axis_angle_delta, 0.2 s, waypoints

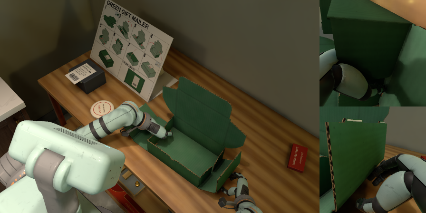R 524 -137 848, 11 66 -74, 97 8 21, 36, tips 13 15 104, 18 63 105, 3 63 105. L 549 163 836, 59 0 -81, -7 100 -5, 0, tips 10 -30 104, 17 -40 105, 2 -40 103. Base. Camera -9 -312 1865, 48 44 -76, 66 -75 -1

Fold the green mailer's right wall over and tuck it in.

right position: 0.0 0.9 1.7; rotation: -0.25 -0.37 0.90 17.3; thumb: 0.0 0.0 0.0; index: 0.0 0.0 0.0; middle: 0.1 0.1 0.0
left position: 0.0 -0.1 -0.9; rotation: -0.13 0.98 -0.13 1.0; thumb: 0.6 -2.9 -1.4; index: -0.1 1.8 -1.0; middle: 0.2 0.7 -0.4
base: 0.0 0.0 0.0
